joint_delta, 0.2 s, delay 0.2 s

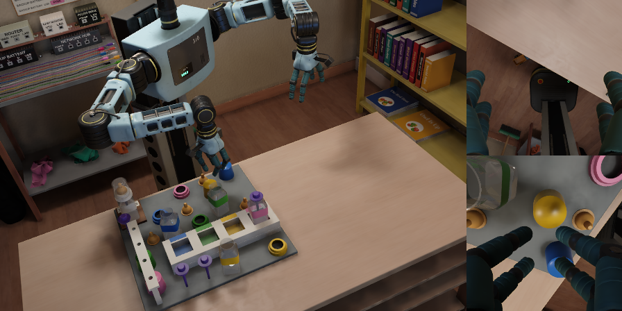R joints 90 70 -92 123 -91 89 57, 403 -261 116, 1 0 -100, -100 7 -1, 22, tips 19 -19 131, 19 19 131, -19 19 131, -19 -19 131. L joints 106 21 -91 70 -77 100 -39, 539 91 254, 0 0 -100, 0 -100 0, 112, tips 19 66 131, 19 -66 131, -19 -66 131, -19 66 131. Torso joints 677. Base. Camera 1221 -1055 1107, -52 56 -64, 79 60 -11

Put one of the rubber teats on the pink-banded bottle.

R444564471661433459268501t500500500i500500500m500500500r500500500 L500500500499499500500500 B500500500
